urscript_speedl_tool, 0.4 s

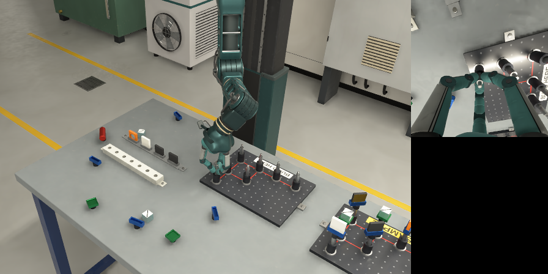R 54 851 1004, 1 100 2, 99 -1 11, 5, tips 0 -11 151, 10 6 151, -9 5 151. Base. Camera 1768, 1 59 81, 100 -2 0

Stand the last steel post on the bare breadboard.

speedl(in_tool([0.000, 0.000, -0.010, 0.00, 0.00, 0.00]), a=5)
rq_move(240)
set_thumb([0.000, -0.057, 0.034])
set_index([0.073, 0.043, 0.057])
set_middle([-0.072, 0.042, 0.057])
set_base([0.000, 0.000, 0.000])
